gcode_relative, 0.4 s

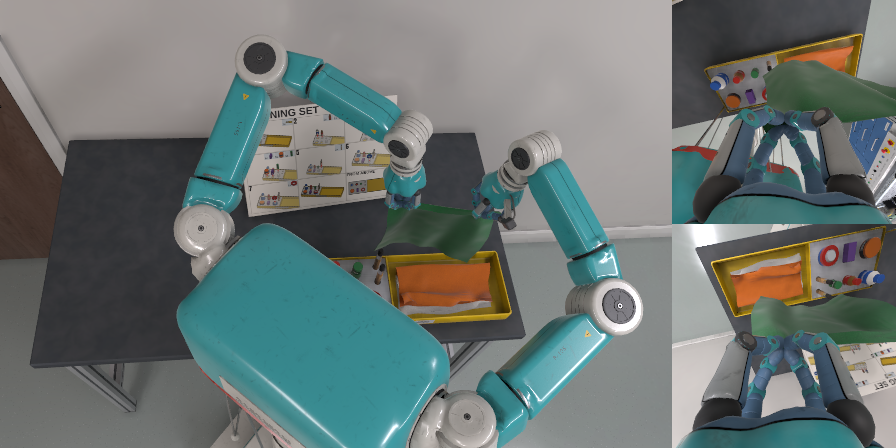R 466 -92 1173, -8 11 -99, 23 97 9, 1, tips 0 -8 119, 8 0 119, 0 7 119, -7 0 118. L 378 52 1173, 5 -12 -99, 97 -23 8, 3, tips 0 9 120, 9 0 120, 0 -7 119, -6 0 119. Base. Camera -240 -145 2167, 43 24 -87, 60 -79 8

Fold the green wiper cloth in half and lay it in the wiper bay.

T1 G91 G1 X12.0 Y-37.5 Z-1.5 A0.1 B0.1 C4.8 S0.0
T2 G91 G1 X-0.2 Y-42.7 Z-0.6 A-0.9 B0.9 C4.3 S0.0
